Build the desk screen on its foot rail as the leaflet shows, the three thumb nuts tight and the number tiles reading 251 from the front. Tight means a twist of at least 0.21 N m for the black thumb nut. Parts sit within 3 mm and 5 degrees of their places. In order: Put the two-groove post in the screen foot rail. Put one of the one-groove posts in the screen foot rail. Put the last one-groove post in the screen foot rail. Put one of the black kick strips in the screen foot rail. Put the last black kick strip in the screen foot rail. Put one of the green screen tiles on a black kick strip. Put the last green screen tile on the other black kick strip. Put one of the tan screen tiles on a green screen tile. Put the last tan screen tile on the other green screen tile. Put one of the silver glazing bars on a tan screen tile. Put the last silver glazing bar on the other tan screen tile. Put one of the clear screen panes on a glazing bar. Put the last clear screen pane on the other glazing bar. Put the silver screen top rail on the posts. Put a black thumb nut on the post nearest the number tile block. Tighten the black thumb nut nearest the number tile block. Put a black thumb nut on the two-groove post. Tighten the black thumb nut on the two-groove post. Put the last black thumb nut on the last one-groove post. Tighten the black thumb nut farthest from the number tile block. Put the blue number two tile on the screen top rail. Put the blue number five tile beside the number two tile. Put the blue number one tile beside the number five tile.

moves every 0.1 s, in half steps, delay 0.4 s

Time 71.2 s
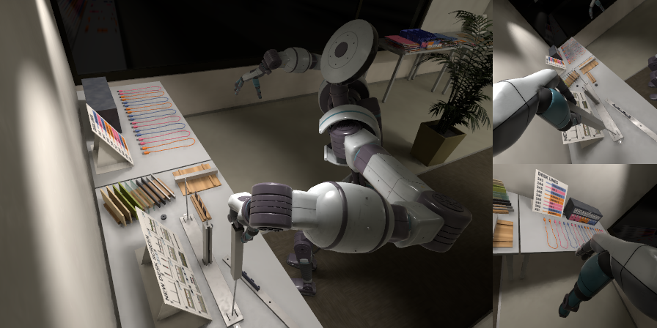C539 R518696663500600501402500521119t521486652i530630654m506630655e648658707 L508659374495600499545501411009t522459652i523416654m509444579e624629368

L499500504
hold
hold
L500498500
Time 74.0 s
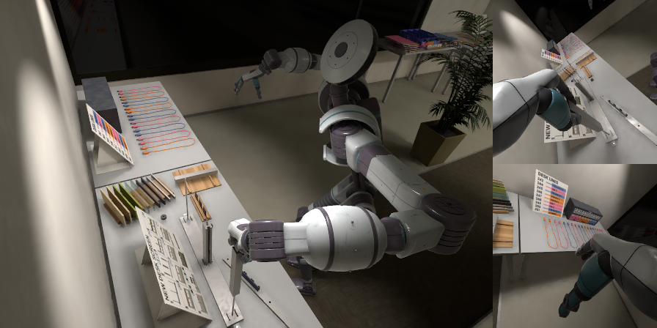C539 R518696663500600501402500521119t521486652i530630654m506630655e648659707 L509692376499600502548502413009t522459652i523416654m509444579e627633368

L496586501
L499558502
L501526503
hold
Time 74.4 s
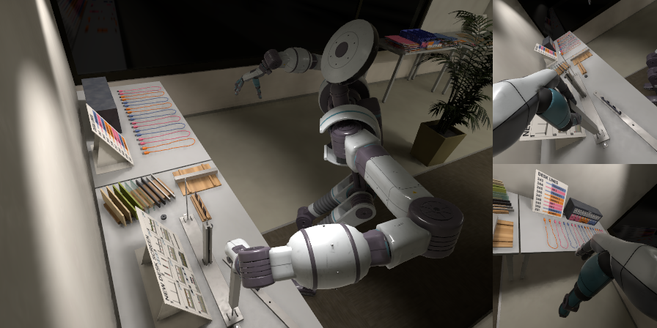C539 R519696663500600500402500521119t521486652i530630654m506630655e648659707 L510713376506600505549502413009t522459652i523416654m509444579e620636367

hold
hold
hold
hold
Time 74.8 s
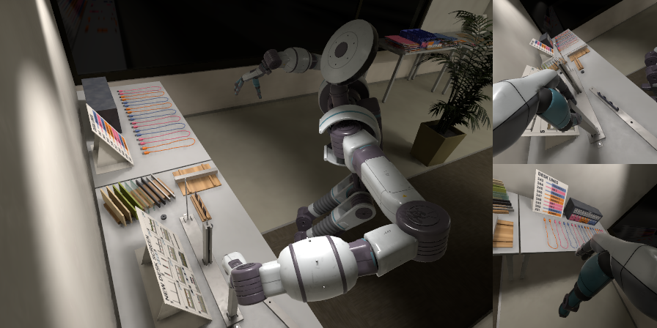C539 R518696663500600501402500521119t521486652i530630654m506630655e648658707 L509724376508599506549502413009t522460653i523417654m509444578e617637366

L501502503500502500500
L501506503500504500500
L501512503
L501518503
L502524501
L504528501
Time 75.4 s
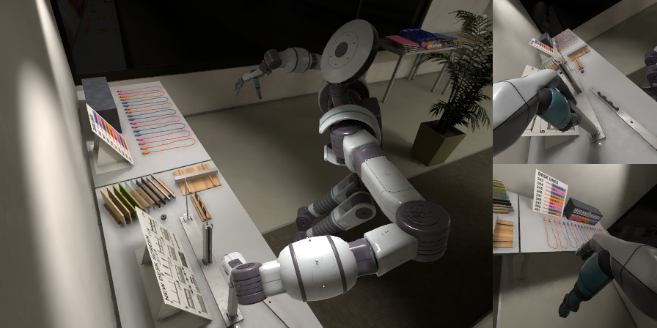C539 R518696663500600501402500521119t521486652i530630654m506630655e648658707 L509724376508599506548501412009t522460653i523417654m509444578e617637366

hold
hold
hold
hold
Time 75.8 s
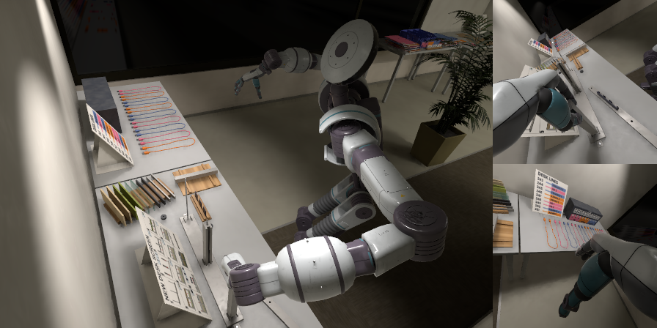C539 R518697663500600500402500521119t521486652i530630654m506630655e648659707 L509727376509599506547501412009t523460653i523417654m509444578e615638366

L501508503t500488497i501511498
Lt500496499i500504499
Lt500501500i500499500
hold
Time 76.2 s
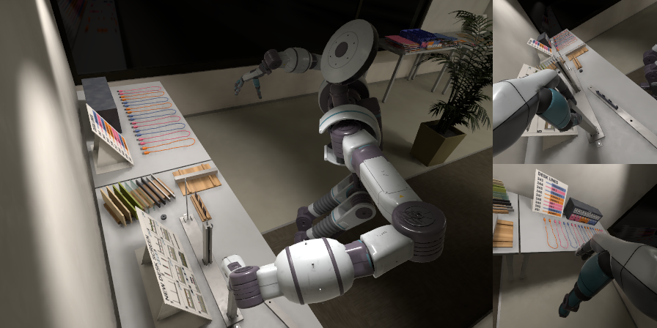C539 R518696663500600500402500521119t521486652i530630654m506630655e648658707 L509727376508599506547502412009t523460653i523417654m509444578e615638366

Li500499500
L504506501t500500499i500499500m500500501
Lt500502500i500497500
Lt499509500i499493500m500500503
Lt499514500m500502510
Lt499510500m500504512
Lm500500515
Lt500500501i500501501m500499512
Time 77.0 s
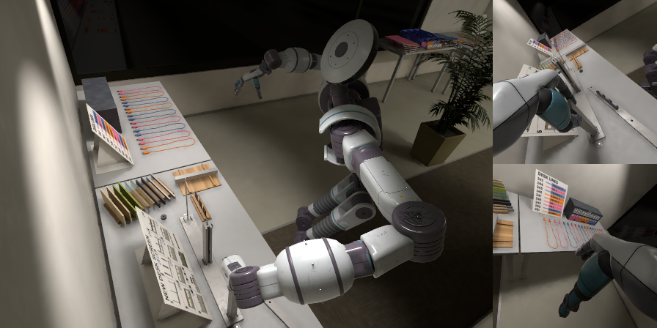C539 R518696663500600500402500521119t521486652i530630654m506630655e648658707 L509728376508599506547502412015t523463653i523414654m509444577e615638366

Lm500498511
Lm500497511
Lm500496511
Lm499495510
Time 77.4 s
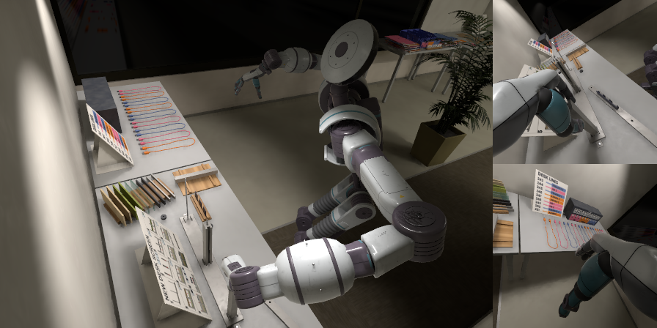C539 R518696663500600500402500521119t521486652i530630654m506630655e648658707 L509727376508599507547502412027t522475653i522408654m509448588e616638366

L503514505499502497500
L503492505
L501454503
L501418503
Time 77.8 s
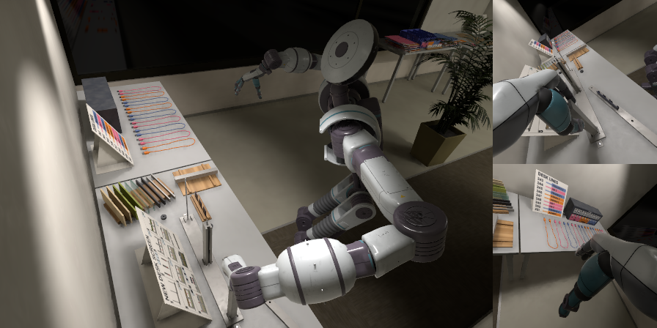C539 R519696663500600500402500521119t521486652i530630654m506630655e648658707 L509727376507600507548503412026t522474654i522409655m509447594e616638366

L502394501m500500499
L504390501m500502494
L503394499m501502493e514492502
L499418497m501503495e510498501
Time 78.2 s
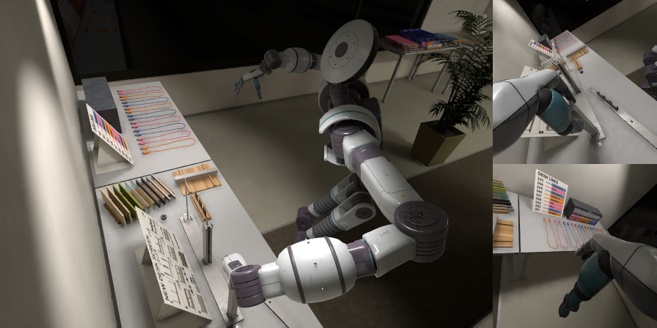C539 R518696663500600501402500521119t521486652i530630654m506630655e648658707 L509721376508599507547502412028t522474654i522409655m508443601e618636367

L499458497m500501497
L498490499
hold
hold
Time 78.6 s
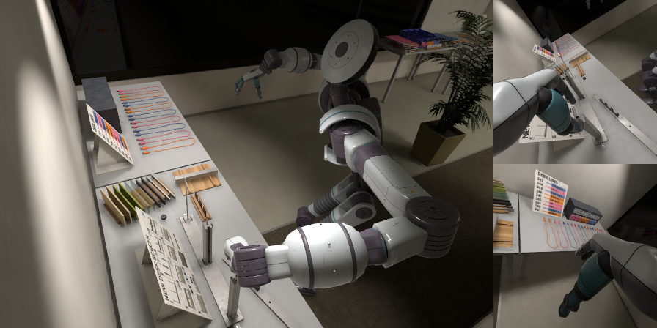C539 R519696663500600500402500521119t521486652i530630654m506630655e648658707 L510700376508600506547502412027t522474654i522410655m509445595e622634367

hold
B501498500
B503496501
B506493503
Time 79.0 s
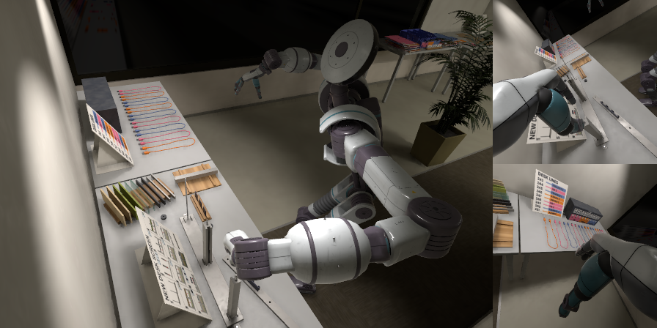C539 R518696663500600501402500521119t521486652i530630654m506630655e648658707 L509697376508599506547502412027t522474654i522410655m508445593e621634367

B508490504
B510486504
B513483505
B515480506
B517478507
